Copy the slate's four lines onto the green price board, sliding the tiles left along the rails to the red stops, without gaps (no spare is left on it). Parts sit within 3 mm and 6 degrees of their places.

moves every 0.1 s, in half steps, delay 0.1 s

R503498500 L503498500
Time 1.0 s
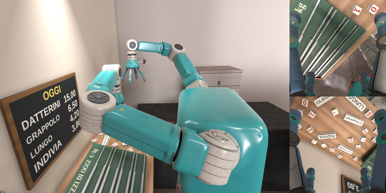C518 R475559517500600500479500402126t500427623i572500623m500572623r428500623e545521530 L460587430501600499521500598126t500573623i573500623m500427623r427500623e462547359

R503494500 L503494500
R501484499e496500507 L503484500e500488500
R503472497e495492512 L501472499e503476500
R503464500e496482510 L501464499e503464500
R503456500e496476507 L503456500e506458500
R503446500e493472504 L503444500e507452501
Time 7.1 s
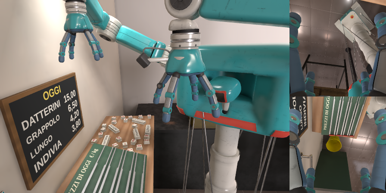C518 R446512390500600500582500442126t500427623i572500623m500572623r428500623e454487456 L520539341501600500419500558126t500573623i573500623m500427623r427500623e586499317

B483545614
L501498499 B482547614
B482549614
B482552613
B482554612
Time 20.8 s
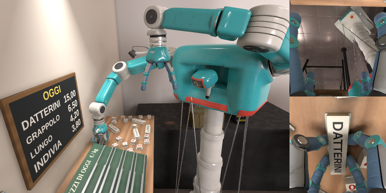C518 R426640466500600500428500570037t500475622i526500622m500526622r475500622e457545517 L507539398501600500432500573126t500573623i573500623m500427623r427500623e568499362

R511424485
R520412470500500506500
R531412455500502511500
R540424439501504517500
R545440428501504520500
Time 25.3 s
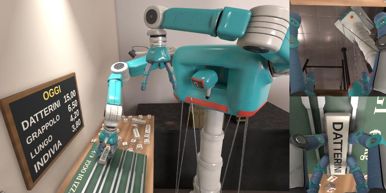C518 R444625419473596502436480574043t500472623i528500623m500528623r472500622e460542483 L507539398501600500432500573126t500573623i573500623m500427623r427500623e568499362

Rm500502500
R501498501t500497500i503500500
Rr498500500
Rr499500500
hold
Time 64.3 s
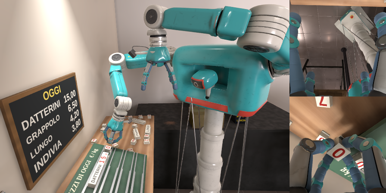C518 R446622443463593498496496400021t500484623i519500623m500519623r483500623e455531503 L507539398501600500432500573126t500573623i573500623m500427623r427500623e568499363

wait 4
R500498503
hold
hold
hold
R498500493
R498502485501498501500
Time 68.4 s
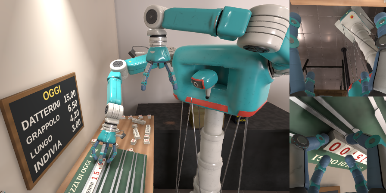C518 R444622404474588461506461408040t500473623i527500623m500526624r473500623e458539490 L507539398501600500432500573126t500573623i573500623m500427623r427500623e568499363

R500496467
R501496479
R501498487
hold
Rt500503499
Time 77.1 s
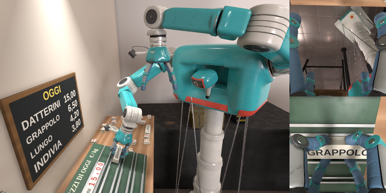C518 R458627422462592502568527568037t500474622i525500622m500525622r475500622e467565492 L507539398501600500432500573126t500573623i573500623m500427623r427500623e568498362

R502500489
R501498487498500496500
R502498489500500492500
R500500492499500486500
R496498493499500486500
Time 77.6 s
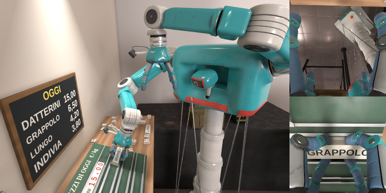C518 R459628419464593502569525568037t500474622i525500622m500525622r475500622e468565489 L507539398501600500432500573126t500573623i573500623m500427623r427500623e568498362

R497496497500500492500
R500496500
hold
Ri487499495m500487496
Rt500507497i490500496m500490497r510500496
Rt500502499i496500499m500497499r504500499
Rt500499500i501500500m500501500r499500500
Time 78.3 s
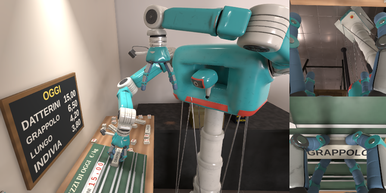C518 R458628418471596502571520567038t500474622i525500622m500526622r475500622e468565489 L507539398501600500432500573126t500573623i573500623m500427623r427500623e568498362

Rt500498500i502500500m500502500r498500500
Rt500497500i503500500m500503500r497500500
Rt500497500i503500500m500503500r497500500
Rt500497500i503500500r497500500
Rt500499500
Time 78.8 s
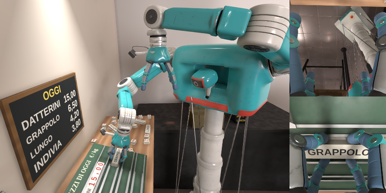C518 R458628418471596502571520567046t500470622i529500622m500529622r471500623e468565489 L507539398501600500432500573126t500573623i573500623m500427623r427500623e568498362

Rt500499500i502500500m500502500r498500500
Rt500499500i502500500m500502500r498500500
Rt500498501i502500501r498500501
R501494501m500502501
R504488501
R506480505t500499500i501500500r499500500
R508472515
R506464544501496499500
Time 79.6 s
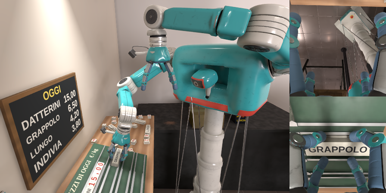C518 R459626419471596501571520567052t500467623i533500623m500533623r467500623e468564489 L507539398501600500432500573126t500573623i573500623m500427623r427500623e568498362

R503460573503490497500
R499466595504482496500
R497476606507476493500
R495484608507474493500
R493490608507472493500
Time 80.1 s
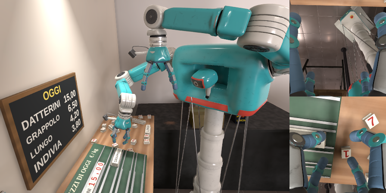C518 R459618441475597501561515578052t500467623i533500623m500533623r467500623e461558509 L507539399501600500432500573126t500573623i573500623m500427623r427500623e568498362

R491494609507472493500
R490496608507472493500
R490500608505472491500
R488502609505472491500
R487504608504472493500
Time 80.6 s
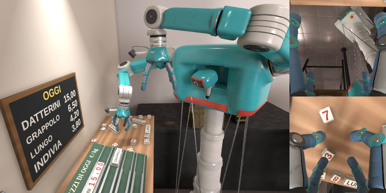C518 R456618471481598501538507592052t500467623i533500623m500533623r467500623e462546537 L507539398501600500432500573126t500573623i573500623m500427623r427500623e568498362

R487504608504472493500
R487506608504472493500
R488508607504470493500
R487510608504470493500
R487512608503472494500
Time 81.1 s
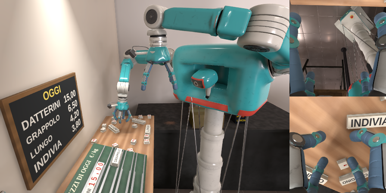C518 R453620500488599500512501599052t500467623i533500623m500533623r467500623e470527557 L507539399501600500432500573126t500573623i573500623m500427623r427500623e568498362

R487514608503472494500
R487514608503470494500
R486516607501470493500
R487520605501470493500
R486524607503470494500
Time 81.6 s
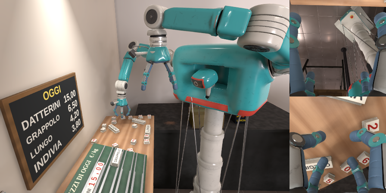C518 R449625530495600500485499599052t500467623i533500623m500533623r467500623e477514564 L507539399501600500432500573126t500573623i573500623m500427623r427500623e568498362

R487526602503470494500
R489528591500474494500
R491528574500480494500
R495524547500488497500
R498520523501494499500
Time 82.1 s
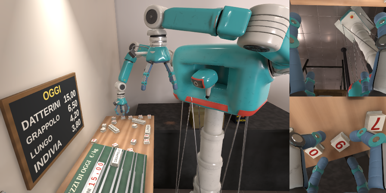C518 R446633553500600500464500593052t500467623i533500623m500533623r467500623e479515566 L507539399501600500432500573126t500573623i573500623m500427623r427500623e568498362

R500510508
R501502501
hold
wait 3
R501498499
hold
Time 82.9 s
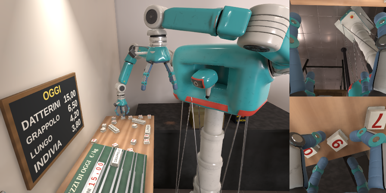C518 R446635555501600500462500593052t500467623i533500623m500533623r467500623e479518567 L507539399501600500432500573126t500573623i573500623m500427623r427500623e568498362

R500498500
hold
hold
R501512501499506501500t500503500i496500500m500495500r504500500
R503524503499512501500t500511500i488500500m500487500r512500500
R503528503500510500500t500511500r512500500
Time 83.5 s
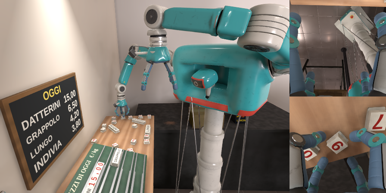C518 R446637555500600500465500594049t500468623i532500623m500531624r468500623e478519567 L507539398501600500432500573126t500573623i573500623m500427623r427500623e568498362

R501526501500508500500t500511500i488500500m500487499r512500500
R501514501t500511500i488500500m500493499r512500500
Rt500504500i495500500m500494500r506500500
Rt500502500i494500500m500497500r501500500
Rt500502498i495500497m500494498r506500497
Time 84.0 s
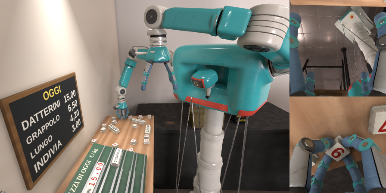C518 R446642555500600500470500595024t500481624i519500624m500519624r481500624e478524567 L507539398501600500432500573126t500573623i573500623m500427623r427500623e568498362

Rt500507497i490500495m500490495r511500494
Rt500508496i488500494m500488494r514500493
Rt500506497i490500495m500491495r511500495
hold
R501496499i489500495r512500495
R500484497m500491496
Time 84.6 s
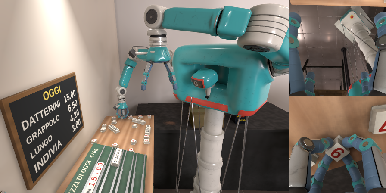C518 R446642555500600500470500595022t500482623i518500623m500517623r481500624e478524567 L507539399501600500432500573126t500573623i573500623m500427623r427500623e568498362

R501468493
R506452470
R511442444500502503500
R515444419500506506500
R521454404500508506500
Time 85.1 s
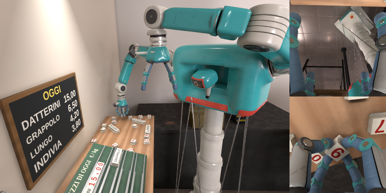C518 R447633549499600500470500595022t500482623i518500623m500517623r481500624e479516566 L507539399501600500432500573126t500573623i573500623m500427623r427500623e568498362

R519468397499510507500
R519476395499512510500
R520484393498512511500
R520488393498512511500e475540480
R519490395500512511500
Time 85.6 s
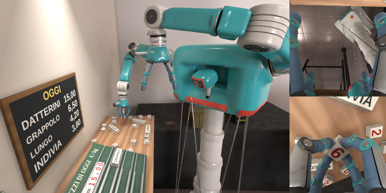C518 R452625521490600500479498598022t500482623i518500623m500517623r481500624e476516564 L507539399501600500432500573126t500573623i573500623m500427623r427500623e568498362

R519492392500510511500
R519496392498510511500
R517498393498512511500
R517498393498512511500
R514500393498512511500
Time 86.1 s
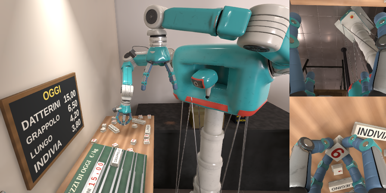C518 R456623491480598501489497599022t500482623i518500623m500517623r481500624e468534553 L507539399501600500432500573126t500573623i573500623m500427623r427500623e568498362

R514502393498510511500
R514504393498510511500
R513506392498510511500
R510506395498510511500
R508504406496508510500
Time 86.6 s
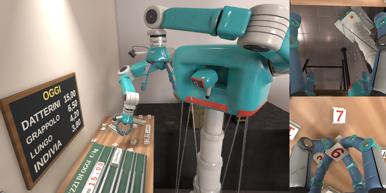C518 R459624462469595501500499600022t500482623i518500623m500517623r481500624e463555530 L507539399501600500432500573126t500573623i573500623m500427623r427500623e568498362

R506504421497506509500
R501504446499504504500
R499502469
R501498487
hold
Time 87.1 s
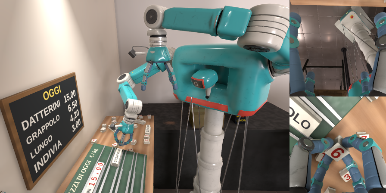C518 R460626443464593502505500600022t500482623i518500623m500517623r481500624e463563512 L507539398501600500432500573126t500573623i573500623m500427623r427500623e568498362

R501498501
hold
R500498500
R498502493
R497504483
R498506476501500501500
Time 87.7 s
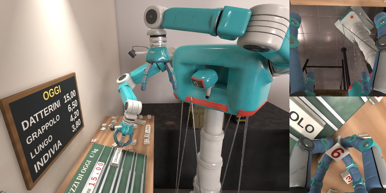C518 R459627441464593502505500600022t500482623i518500623m500517623r481500624e464563511 L507539399501600500432500573126t500573623i573500623m500427623r427500623e568498362

R497504470
R499502466
R502500466
R502500466498500496500
R500500467498500490500
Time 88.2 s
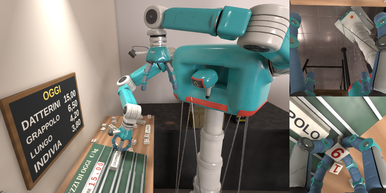C518 R459628432464593502505500600022t500482623i519500623m500517623r481500624e465565502 L507539398501600500432500573126t500573623i573500623m500427623r427500623e568498362

R498500476499500486500
R495500482499500486500i487499494m499490496r513499494
Rt500507497i486499493m499489495r514499493
R500498497t500508497i485499493m499488495r515499493
R500498500499500499500i485499493
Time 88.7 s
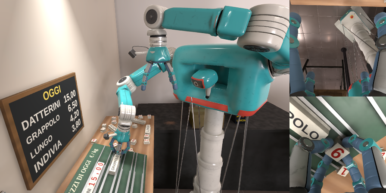C518 R458628427473596502505500600022t500482622i518500623m500517623r481500624e466564497 L507539398501600500432500573126t500573623i573500623m500427623r427500623e568498362

Ri485499493
hold
R500500503t500506498i489499495m500491496r512499495
R500500506t500502499i496500498m500497498r504500498
R500498508t500499500i501500500m500501500r499500500
R500498508t500498500i502500500m500502500r498500500
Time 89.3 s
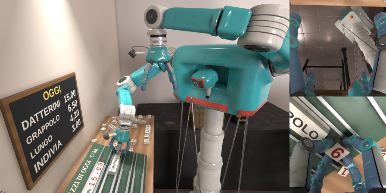C518 R458628427474596501505500600023t500482623i518500623m500518623r481500624e465564498 L507539398501600500432500573126t500573623i573500623m500427623r427500623e568498362

R502498507t500497500i504500500m500503500r496500500
R503496506t500496500i505500500m500504500r495500500
R503490506t500488500i514500500m500512500r486500500
R502480507t500489500m500512500r487500500
R501472514500502500500i509500500m500510500r491500500
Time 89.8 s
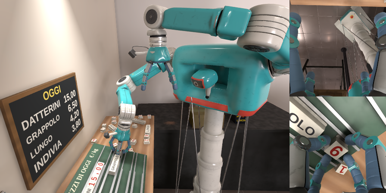C518 R458627429474596501505500600038t500473623i527500623m500525623r473500623e465564499 L507539398501600500432500573126t500573623i573500623m500427623r427500623e568498362

R492466539497512500500t500496500
R478466564494526497500
R465474585488546495500
R458486592484564494500
R454494597483574492500
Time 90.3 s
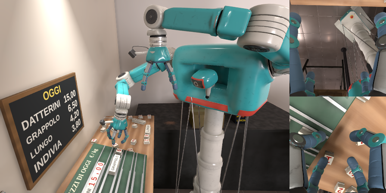C518 R453620444476597501531506595052t500467623i533500623m500532623r467500623e462560513 L507539398501600500432500573126t500573623i573500623m500427623r427500623e568498362

R453500595484576494500
R451504594484578494500
R450508592486578492500
R450512592487576493500
R450514592490578493500
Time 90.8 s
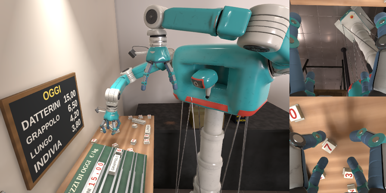C518 R439622470485599501587513548052t500467623i533500623m500533623r467500623e466557537 L507539398501600500432500573126t500573623i573500623m500427623r427500623e568498362

R450516592490578493500
R450518592491578492500
R451522591493578493500
R452526587493576493500
R459528574494564495500
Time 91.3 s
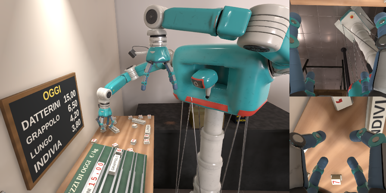C518 R426628495492600500596508475052t500467623i533500623m500533623r467500623e471555550 L507539399501600500432500573126t500573623i573500623m500427623r427500623e568498362

R468528561498548496500
R480524539500528497500
R491516519500512500500
R496508507
R500502503
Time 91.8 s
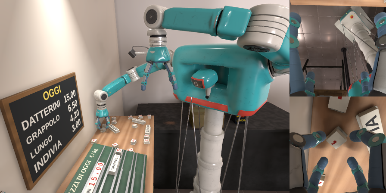C518 R419635506495600500584504445052t500467623i533500623m500533623r467500623e473557552 L507539398501600500432500573126t500573623i573500623m500427623r427500623e568498362

hold
hold
R499510501t500509500i491500500m500492500r509500500
R496522504t500512500i488500500m500488500r513500500
R496526504t500512500i488500500m500488500r513500500
R496524502t500513500i487500500m500488500r513500500
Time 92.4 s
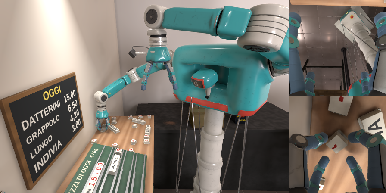C518 R419638507495600500584504446041t500473623i528500623m500528623r472500624e473559550 L507539398501600500432500573126t500573623i573500623m500427623r427500623e568498362

R500514500t500502499i496500499m500497499r504500499
R500502500500500500500t500506497i491500496m500492496r509500496
R501500501t500503498i496500498m500496498r505500498
Rt500507498i491500497m500492497r510500496
Rt500509497i486500495m500487495r514500494
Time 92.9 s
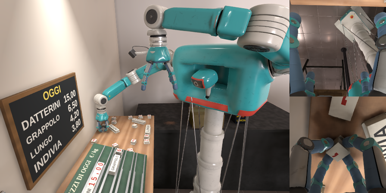C518 R418641507495600500584504446023t500482622i519500623m500519622r482500623e473561549 L507539399501600500432500573126t500573623i573500623m500427623r427500623e568498362

Rt500510496i485500494m500486494r515500493
Rt500507498i490500496m500491497r511500496
hold
R501496501
R503486500t500508496i489500495m500489495r512500494
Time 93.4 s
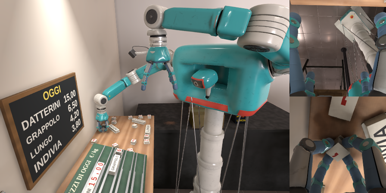C518 R418641507495600500584504446022t500483623i518500623m500518623r482500623e473561549 L507539398501600500432500573126t500573623i573500623m500427623r427500623e568498362

R505472494
R518456481500496500500
R533444465499488501500r512500495
R546448450502468504500
R556458440503446508500
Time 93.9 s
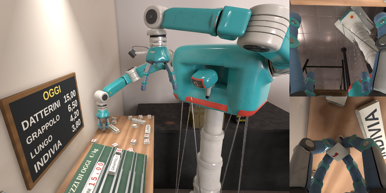C518 R422633502495600500586504449022t500483623i518500623m500518623r482500623e473557552 L507539398501600500432500573126t500573623i573500623m500427623r427500623e568498362

R561468431505428510500
R561476428507418510500
R562482427509416511500
R561486428510416512500
R560490427513416512500
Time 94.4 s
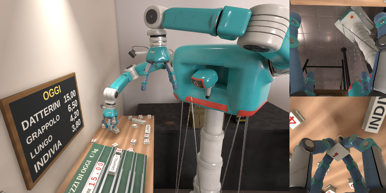C518 R437625484485599500598514514022t500483623i518500623m500518623r482500623e471554550 L507539398501600500432500573126t500573623i573500623m500427623r427500623e568498362

R557494424516418512500
R557496422516418512500
R555498420517418514500
R551500419520418513500i487501494m500488495r513501494
R544502418522422512500t500509496i487501494r513501494
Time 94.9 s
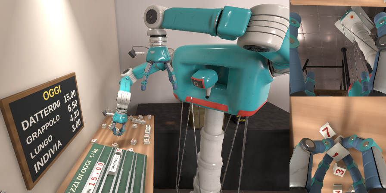C518 R454624461473596498550516585022t500483623i518500623m500518623r482500623e465561531 L507539398501600500432500573126t500573623i573500623m500427623r427500623e568498362

R533504424520434511500i487501494r513501494
R522504436516450509500i487501494r513501494
R512504454509470505500
R505502472
R502498489500498500500
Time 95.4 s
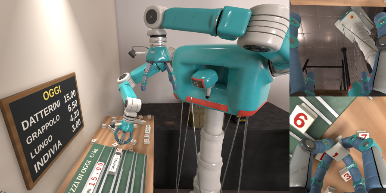C518 R460626444466594498505504600021t500483623i518500623m500518623r482500623e464563515 L507539398501600500432500573126t500573623i573500623m500427623r427500623e568498362

R501498499
hold
hold
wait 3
R502498504
hold
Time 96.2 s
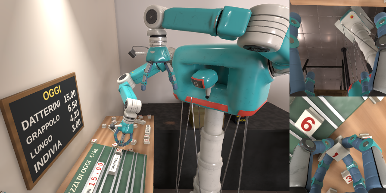C518 R460626442466594498504504600021t500483623i518500623m500518623r482500623e464563514 L507539398501600500432500573126t500573623i573500623m500427623r427500623e568498362

R501496501i487501494r513501494
Ri487501494r513501494
Ri487501494r513501494
R501500496i487501494r513501494
R498504487i487501495r513501494
R496506477i487501495r513501494
R496504472i487501494r513501494
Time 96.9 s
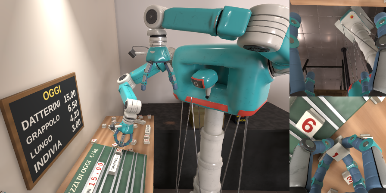C518 R460627441466594498504504600021t500483623i518500623m500518623r482500623e464564513 L507539399501600500432500573126t500573623i573500623m500427623r427500623e568498362

R500502467i487501494r513501494
R502502466i487502494r513502494
R502500466i488502494r513502494
R500500467500498494500i488502494r513502494
R499500472500500489500i488502494r513502494
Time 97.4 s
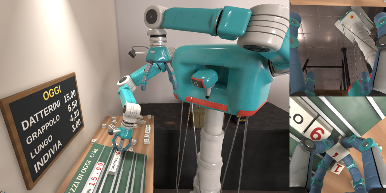C518 R459628432466594498504504600021t500483623i518500623m500518623r482500623e465565504 L507539398501600500432500573126t500573623i573500623m500427623r427500623e568498362

R496498477498500485500i487502494r513502494
R497498486498500487500i486502494r513502494
Ri487502494r513502494
Rt500508496i489502495m500489496r511502495
Rt500507497i490502496m500491497r510502496
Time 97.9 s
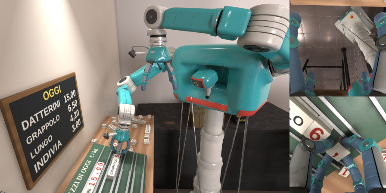C518 R458629427476597497504504600021t500483623i518500623m500518623r482500623e465565500 L507539398501600500432500573126t500573623i573500623m500427623r427500623e568498362

Ri490502496m500491496r510502496
Rt500504498i495501498m500495498r505501498
R500498506t500501500i499500500m500499500r501500500
R500498508t500499500i501500500m500501500r499500500
R502498507t500497500i503500500m500503500r497500500
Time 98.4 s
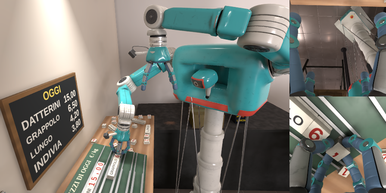C518 R458628427475597497504504600023t500483623i519500623m500519623r482500624e465565500 L507539398501600500432500573126t500573623i573500623m500427623r427500623e568498362

R502496507t500496500i504500500m500504500r496500500
R502494504t500491500i509500500m500508500r492500500
R504486504t500487500i516500500m500512500r487500500
R507474510i511500500
R514466529
